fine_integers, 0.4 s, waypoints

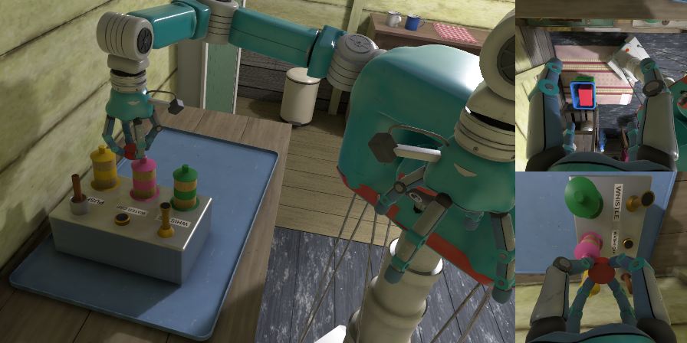R 498 -386 232, -1 0 -100, 99 -10 -1, 31, tips 0 -22 122, 23 0 123, 0 22 123, -21 0 123. L 391 154 382, 0 0 -100, 0 -100 0, 126, tips 0 73 123, 73 0 123, 0 -73 123, -73 0 123. Base. Camera 768 274 679, -55 -61 -57, -79 60 12
49768,-38586,23171,-23294,-21004,103,3119,0,-2228,12233,2341,0,12269,0,2231,12262,-2117,0,12277,39101,15377,38201,31408,-55,-73,12610,0,7272,12312,7279,0,12308,0,-7278,12309,-7280,0,12308,0,0,0

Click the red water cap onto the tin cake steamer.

54397,-34227,16819,-23315,-21023,47,1623,0,-131,11090,-773,0,10423,0,-701,10427,1005,0,10318,39103,15359,38209,31407,-56,-70,12610,0,7273,12311,7280,0,12308,0,-7278,12309,-7280,0,12308,9,0,-1
